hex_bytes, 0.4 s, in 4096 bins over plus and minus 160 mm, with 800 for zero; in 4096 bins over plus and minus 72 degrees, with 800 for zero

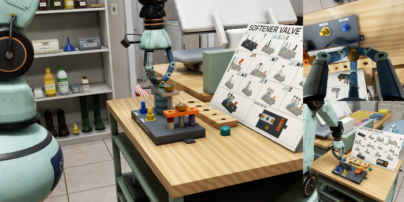R 6 218 1055, 0 100 0, 40 0 92, 23, tips 0 -20 146, 18 8 146, -17 10 146. Base. Camera 340, -1 26 96, 100 5 0

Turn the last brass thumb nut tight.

8028038027FD802D77F158008008007F980D803800800800800800800
